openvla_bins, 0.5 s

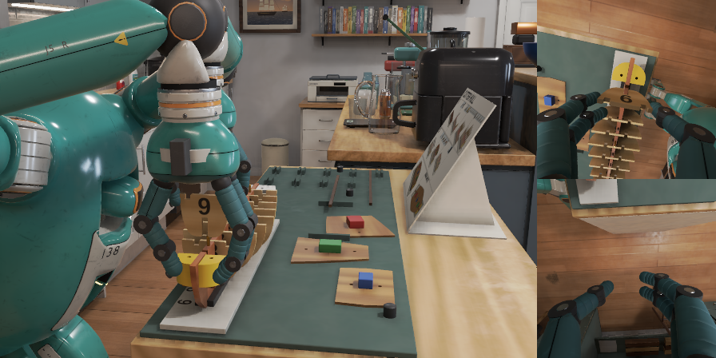R -71 85 592, 2 97 23, 99 2 -16, 34, tips 0 -26 145, 12 25 146, -12 25 147. L -89 23 811, 0 97 24, -100 0 2, 60, tips 0 40 146, 12 -42 147, -12 -34 146. Base. Camera 384, 0 -97 -23

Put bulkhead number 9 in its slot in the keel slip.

128 128 128 128 128 128 69 128 128 128 128 128 128 128 128 128 127 137 128 128 129 128 85 128 126 127 128 130 128 128 129 128 128 128 128
